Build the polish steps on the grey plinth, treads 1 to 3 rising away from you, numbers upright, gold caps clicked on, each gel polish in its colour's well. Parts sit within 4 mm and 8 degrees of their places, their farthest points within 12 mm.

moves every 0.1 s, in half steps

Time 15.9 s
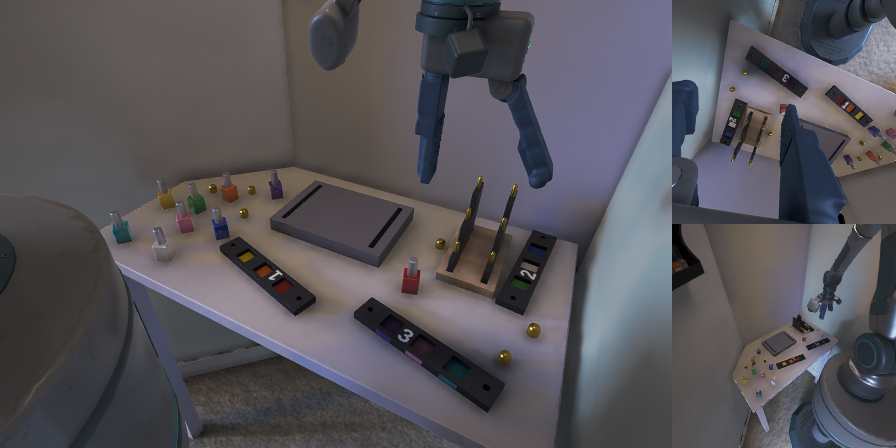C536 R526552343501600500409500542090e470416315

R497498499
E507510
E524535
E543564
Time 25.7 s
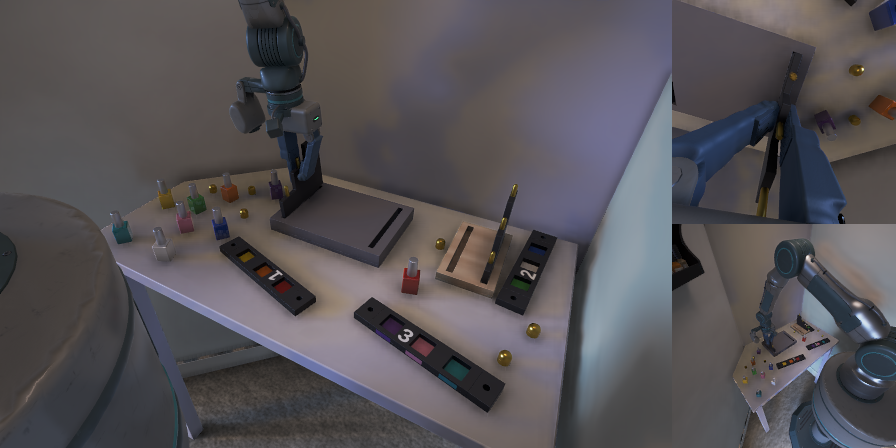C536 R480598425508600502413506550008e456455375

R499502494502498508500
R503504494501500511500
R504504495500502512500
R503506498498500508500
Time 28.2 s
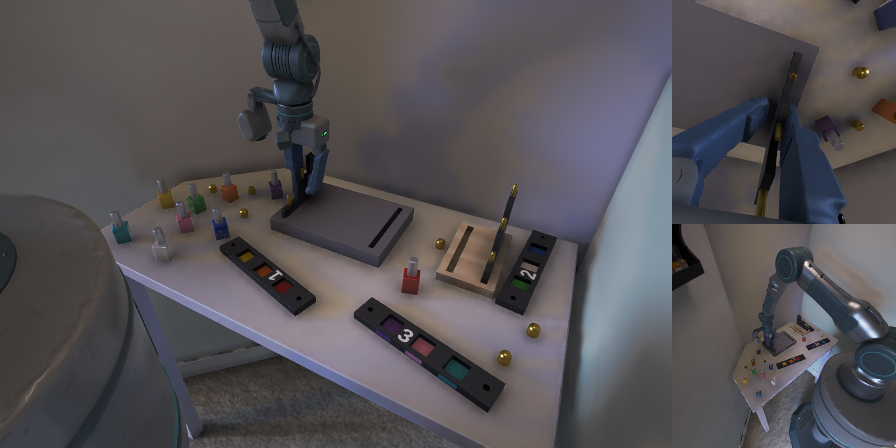C536 R481604425500600502413499549020e460461376

R499492498
R498480501
R497458502
R497434499
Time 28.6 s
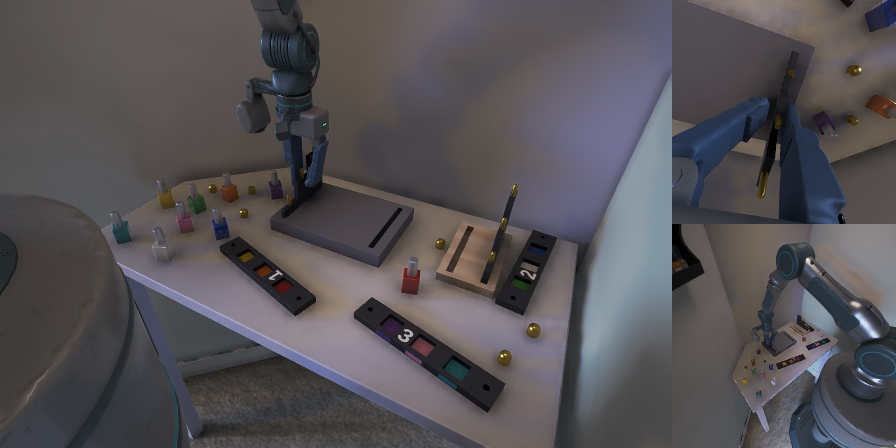C536 R481599425500600502413499549020e459458375

R503426494
R513438486
R532458468
R559474446
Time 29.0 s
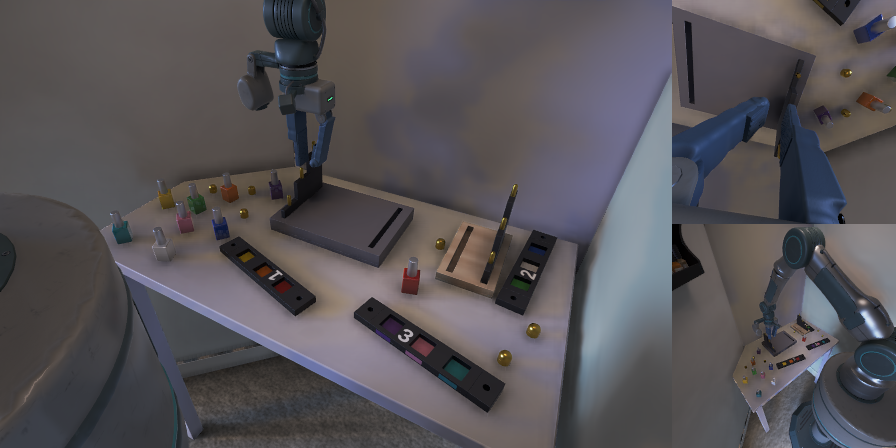C536 R486587421500600502413499549020e459448369

R576484432
R583490428
R586494429
R588496432
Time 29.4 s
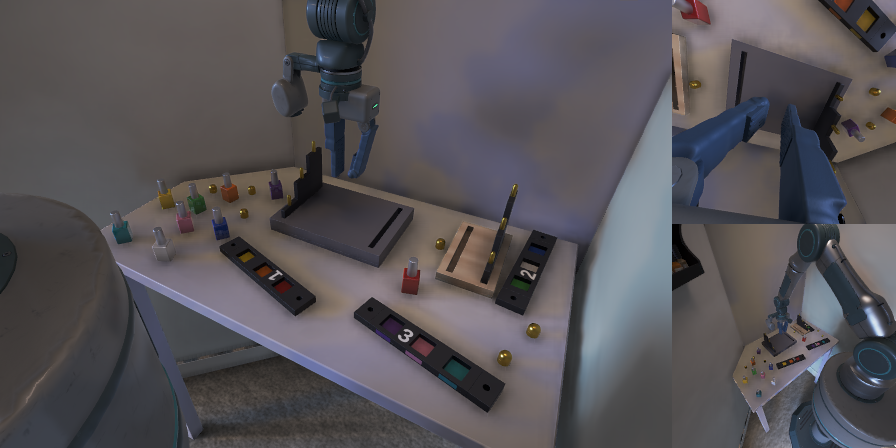C536 R502586408500600502413499549020e470445360

R590496440
R593496445
R598496450
R598496454
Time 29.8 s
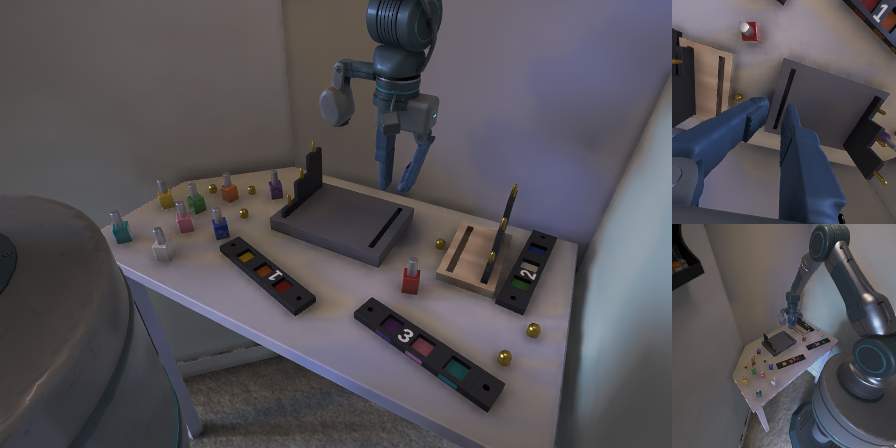C536 R525585395500600502413499549020e481446352

R601496459
R601498464
R603498467
R603498472
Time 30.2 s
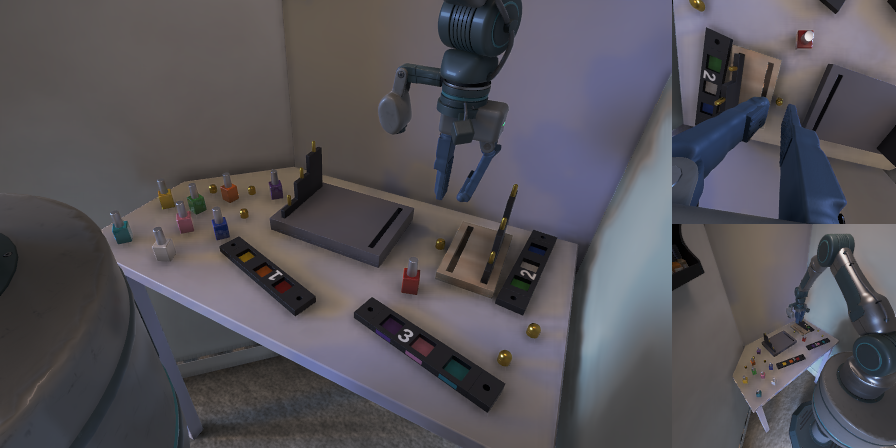C536 R547585387500600502413499549020e492453346

R600500474
R593504478
R571508483
R542510488
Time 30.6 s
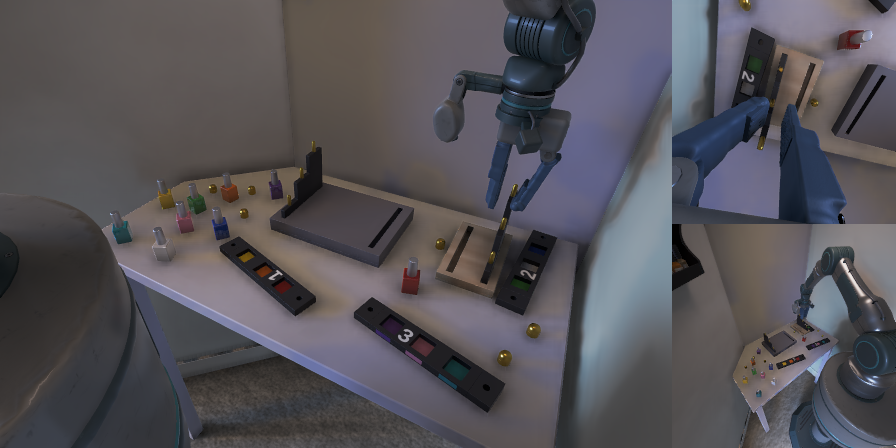C536 R564587383500600501413499549020e502463342

R517508493
R505502497
R502500499
hold
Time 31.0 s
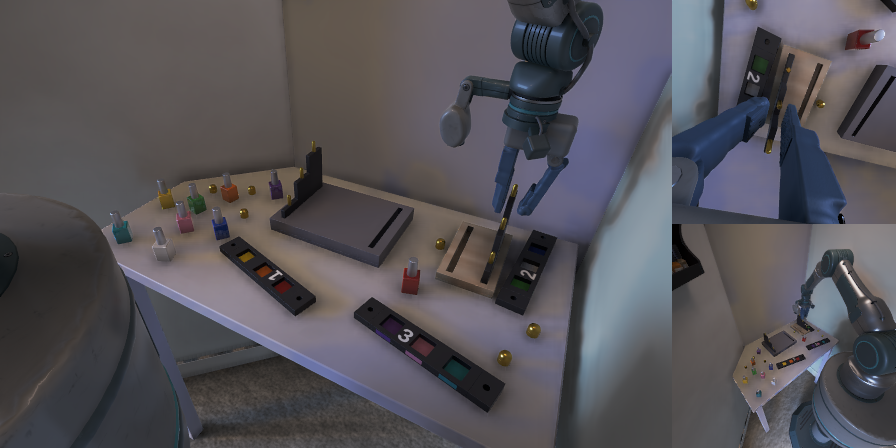C536 R567588383500600501413500549020e503466341

hold
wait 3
R496496500
hold
hold
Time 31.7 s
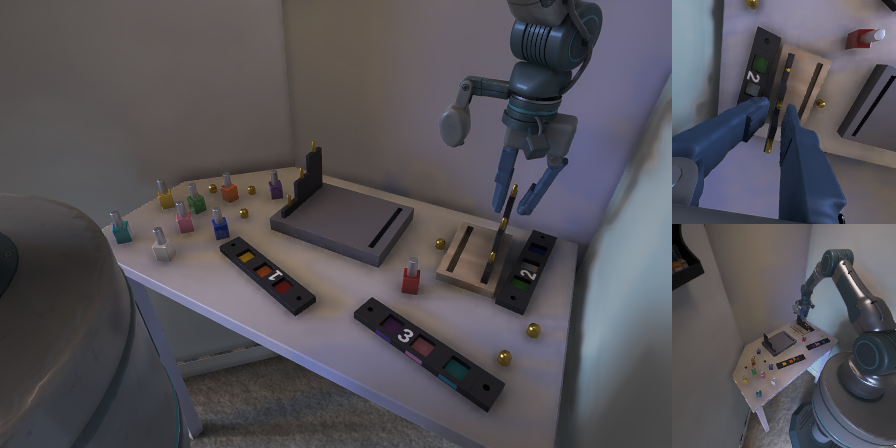C536 R567588383500600501413500549020e503465342

hold
R496510497
R496524497
R496538497
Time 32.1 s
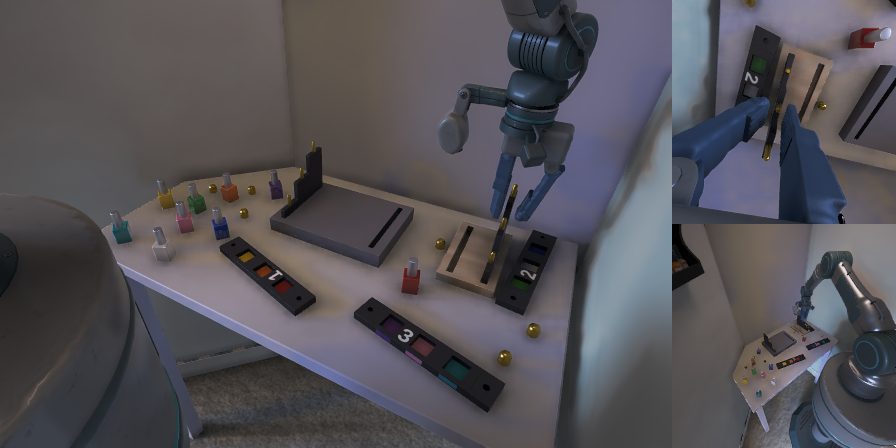C536 R567592383500600501413500549020e503467342

R499542498
R499546498
R499544498
R496536497
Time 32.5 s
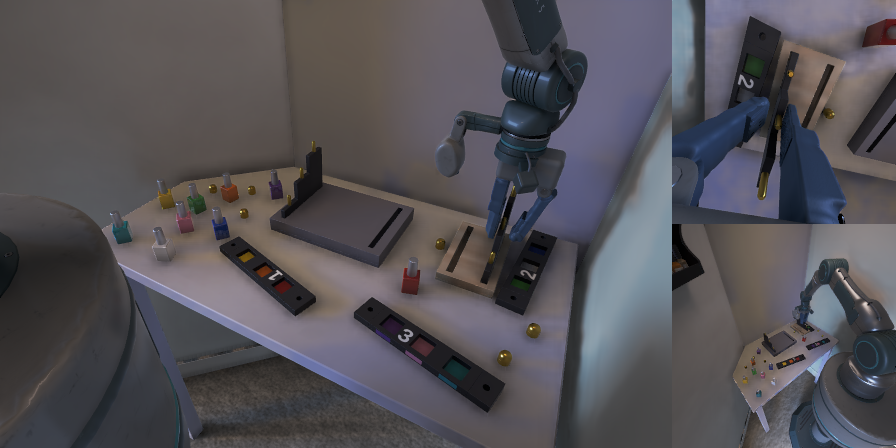C536 R567602383500600501413500549020e506475343

R496524497
R497510499
hold
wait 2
R497498499500500500480
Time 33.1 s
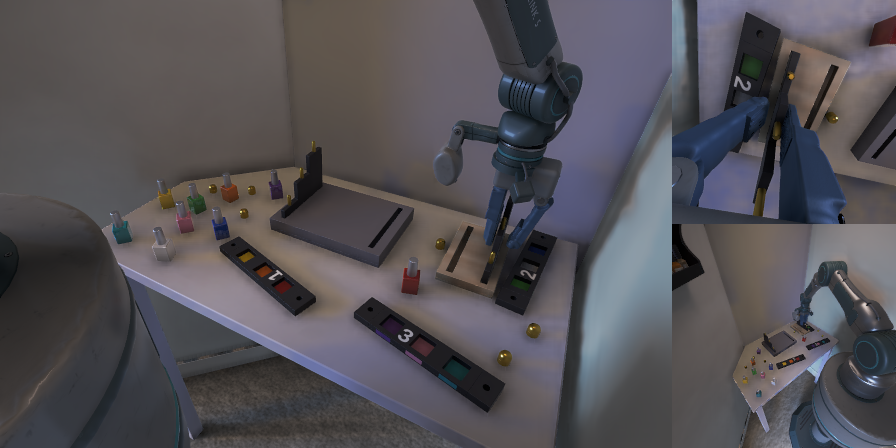C536 R567605383500600501413500549020e506477343

hold
hold
hold
hold
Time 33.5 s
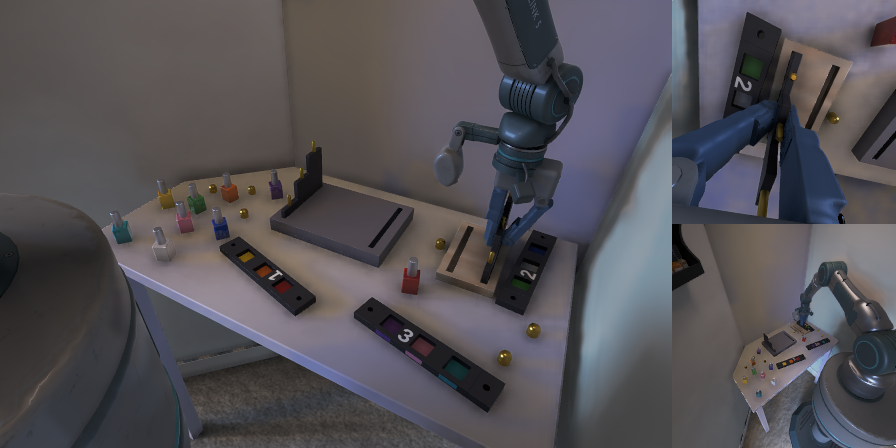C536 R567605382501600501413500549008e506477343

hold
R496486500
R496472500
R484460504
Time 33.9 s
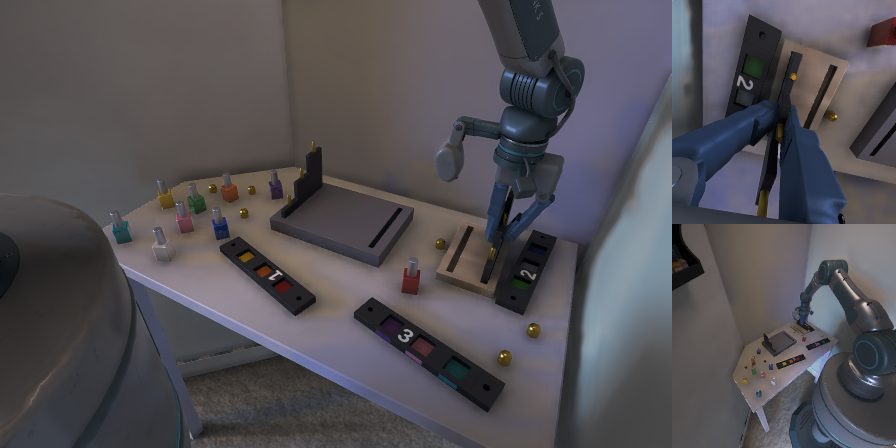C536 R567602382501600501413500549009e506476343

R464458513501500497500
R440462524
R417468535500500496500
R403476540500500496500
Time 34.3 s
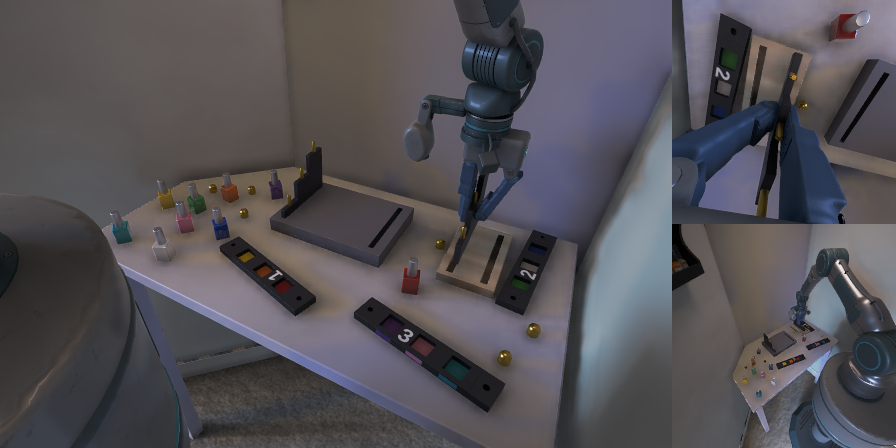C536 R553595389504600502413502549008e499464346

R397482542500500496500
R397486542500500496500
R398488544500500496500
R405492540501500497500
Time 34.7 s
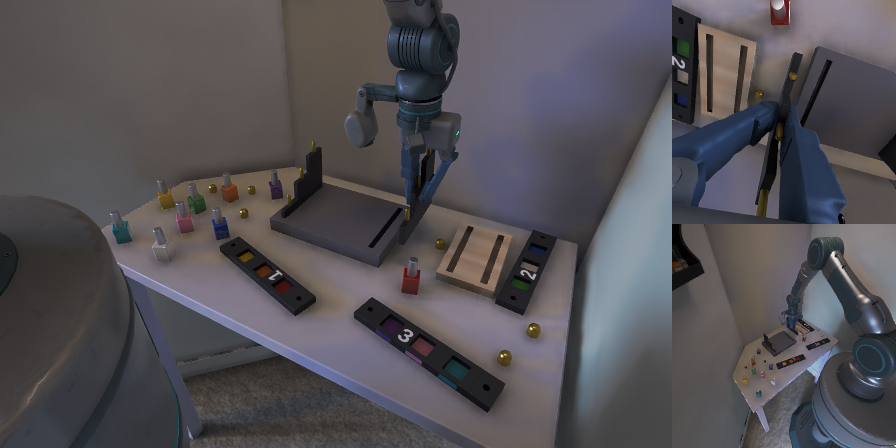C536 R532593398508600501413506549008e487455354

R419498532501500497500
R446504521
R472512511
R489512501
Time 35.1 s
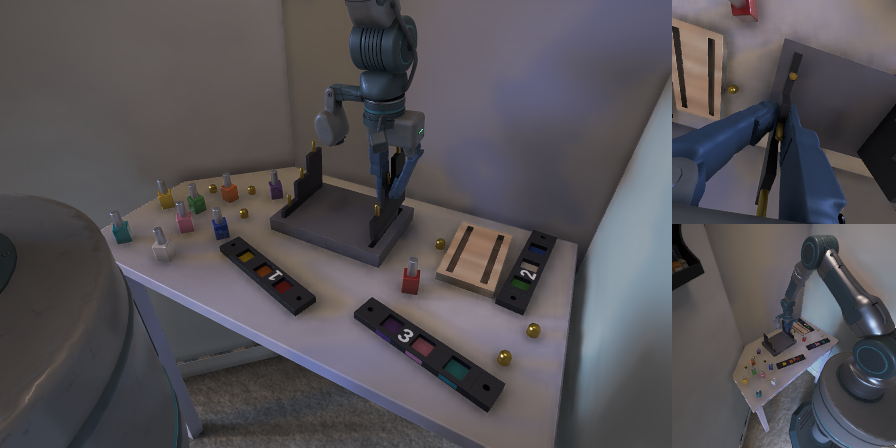C536 R522595402508600501413507549008e481454359

R497508499
hold
R497498499
hold
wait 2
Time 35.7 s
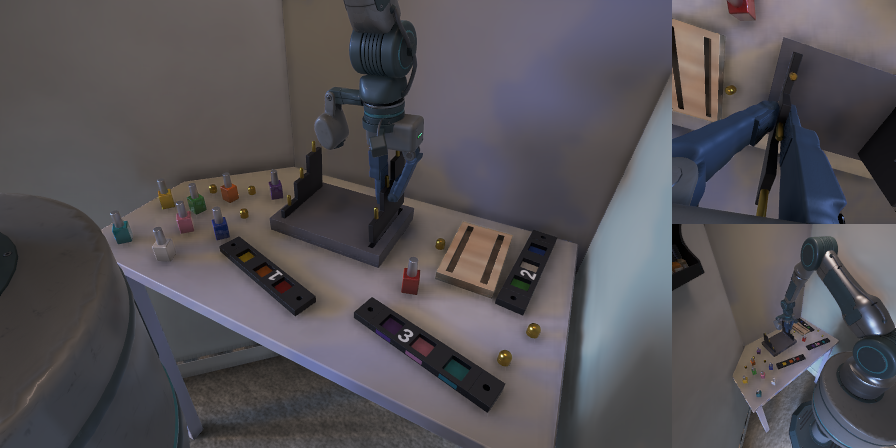C536 R522596402508600501413506549008e481454359

R499502498502498499500
R499508498
R499508498502500499500
R497504499
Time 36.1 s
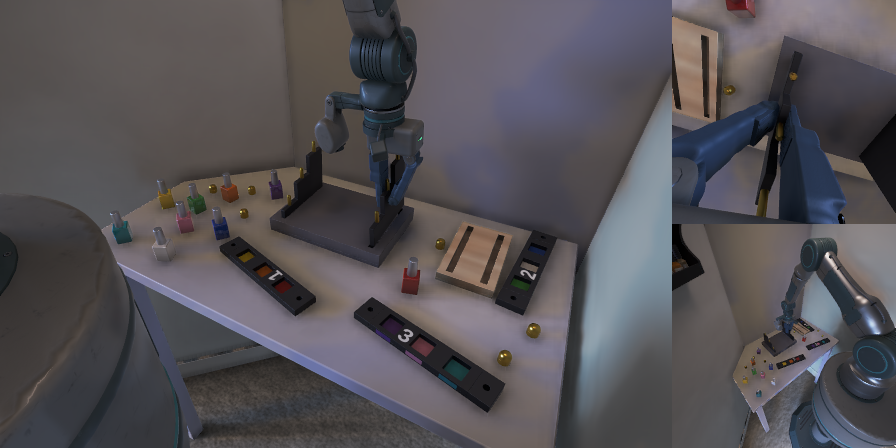C536 R522598402509600502413506549008e482455359

R495502498
R493500499
R494500497501500502500
R497500495502500508500
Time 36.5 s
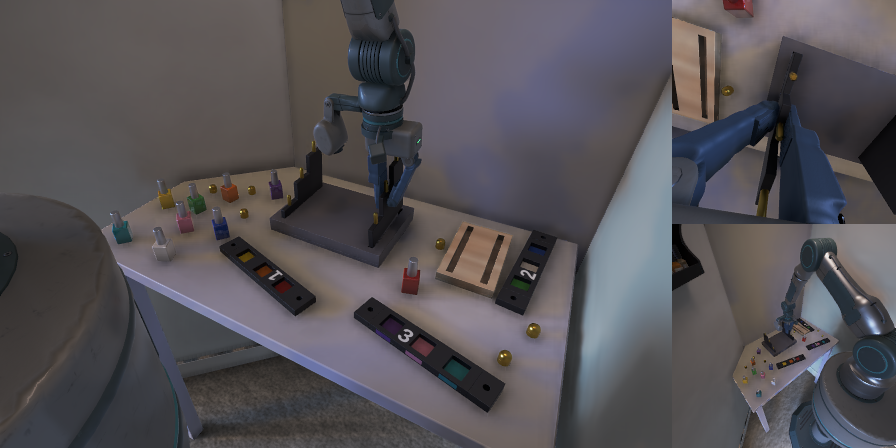C536 R522599402508600503413505549008e482456360

R499502494501500511500
R501504497500500512500
R500506500498500508500
R500508500497500504500
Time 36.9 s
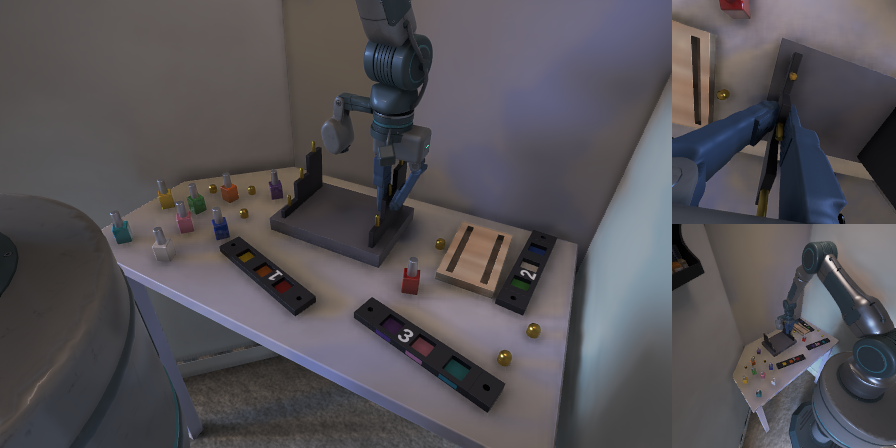C536 R522600401500600502413499549008e485458359

R498504501
hold
R497498499500500500500
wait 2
R497506499
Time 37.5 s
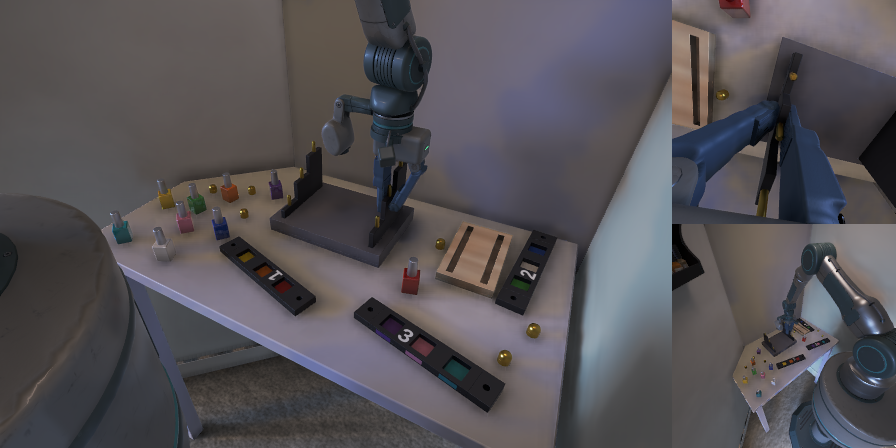C536 R523601402501600501413500549008e485459359

R497516499
R497522499
R497520499
R497520499
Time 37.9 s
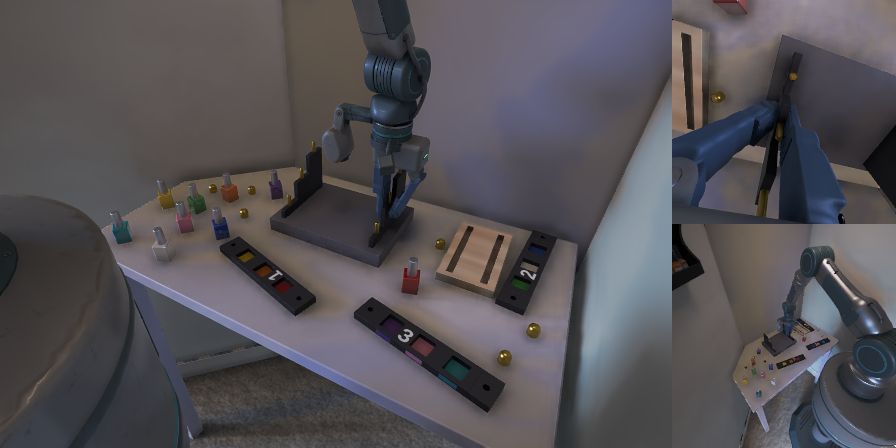C536 R523604402501600501413500549008e486462360

R497522499
R497518499
R497508499
R497500499
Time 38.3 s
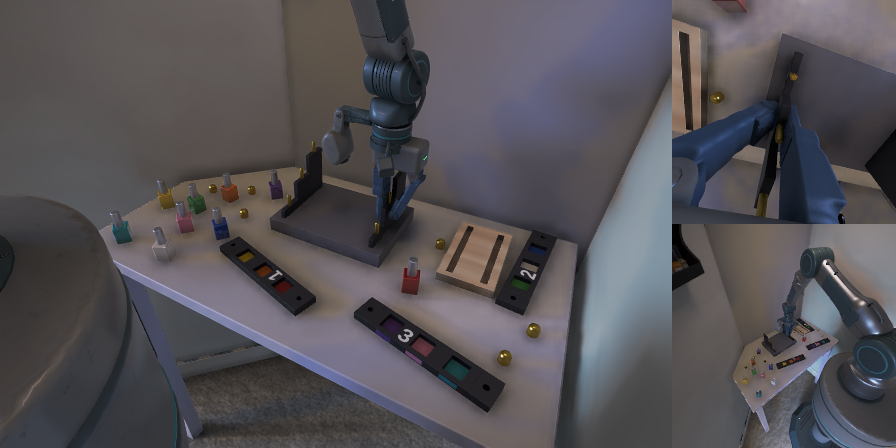C536 R523605402501600502413500549008e486463361

R497494499
R497492499
hold
hold
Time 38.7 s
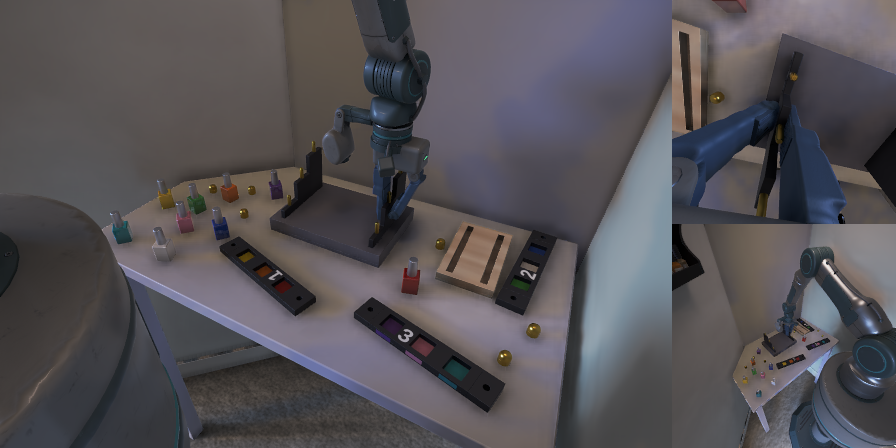C536 R523605402501600502413500549008e486463360

R497494499500500500540
R497494499500500500540
R497494499500500500540
R497494499500500500540
R497498499500500500534
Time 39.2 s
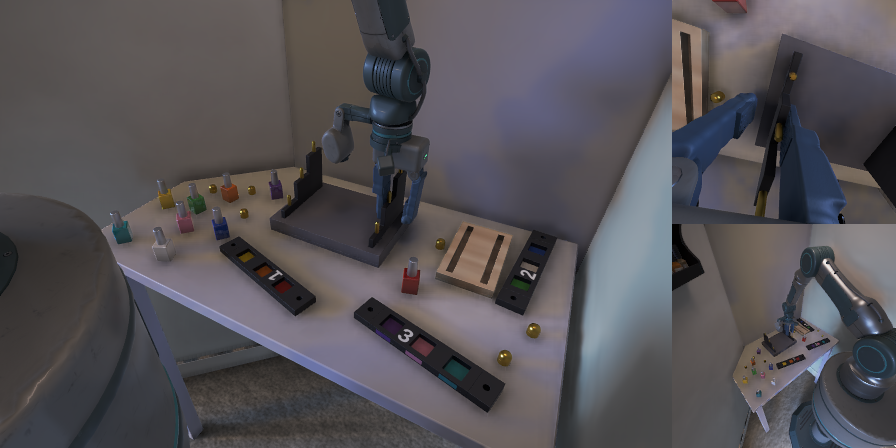C536 R523604402501600502413500549048e486462360

hold
hold
hold
R497490499
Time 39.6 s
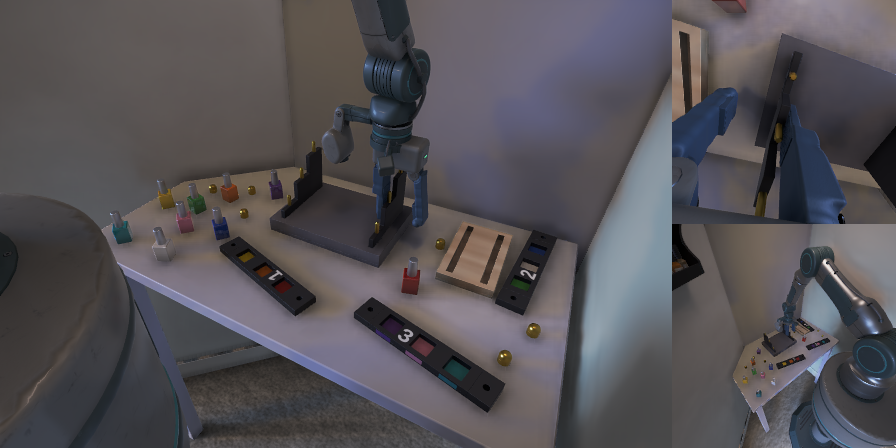C536 R523605402501600501413500549056e486462360

R496476500
R496456500
R496434500
R492430498500496500500
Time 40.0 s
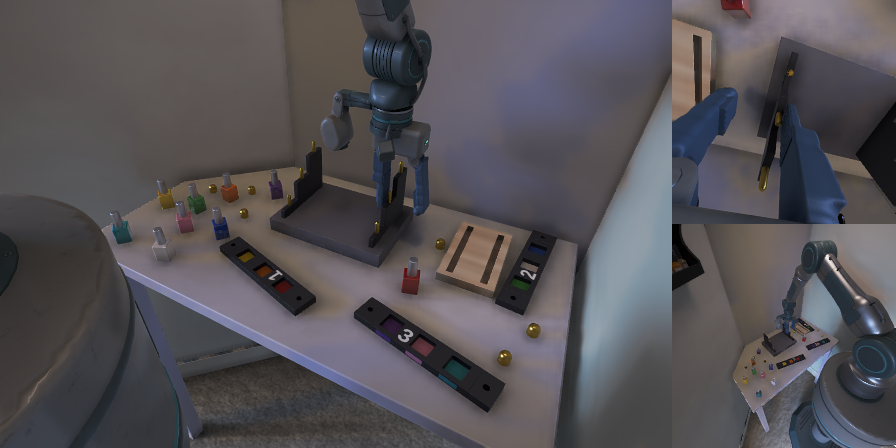C536 R522599402501600502413500549056e483456358

R487446493500488500500
R468470483500472500500
R440490470500456500500
R416506456499446498500
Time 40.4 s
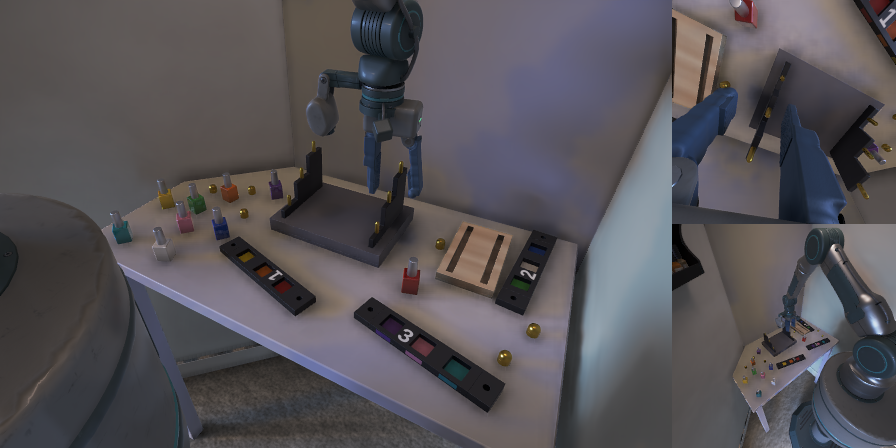C536 R516590399501600502405500531056e479448356

R406516451497444499500
R408520450498444500500
R408522451498444502500
R408522452500446502500
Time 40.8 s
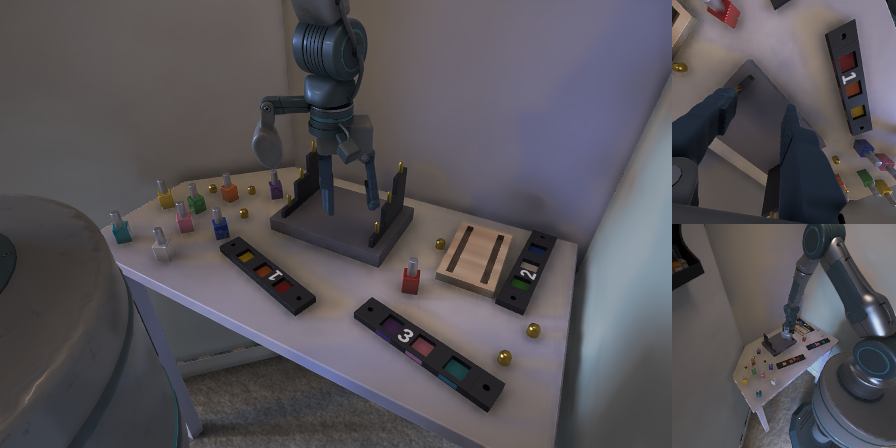C536 R496594388501600501401501490056e472443357

R407524452500448500500
R408526450500446500500
R409526451497446501500
R415526455497448501500
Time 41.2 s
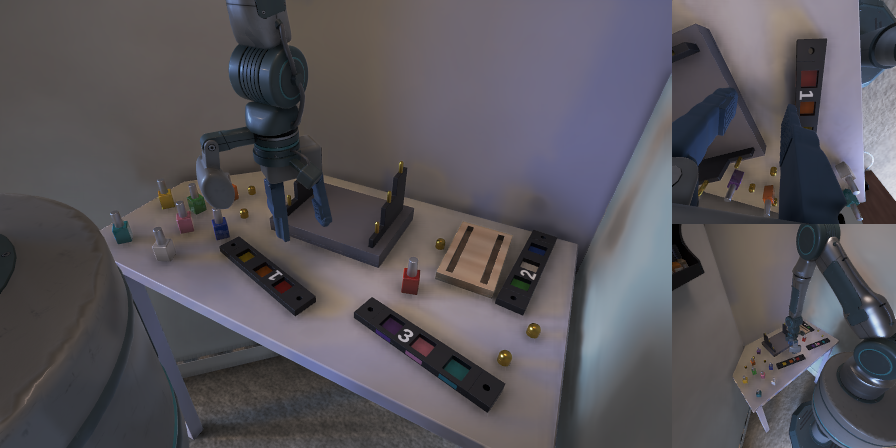C536 R477600378501600501412501452056e466443361

R422526459499450502500
R442524468500462500500
R465520479500482500500
R484514488
